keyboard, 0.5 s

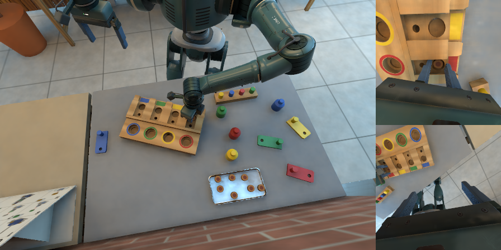R -278 413 482, 0 100 0, -96 0 28, 110. L 1 683 329, -1 100 1, 48 -1 88, 33. Base. Camera 728, -3 92 39, 100 3 0

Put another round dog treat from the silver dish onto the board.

L> d11 r30 s22 k1 e4 l1
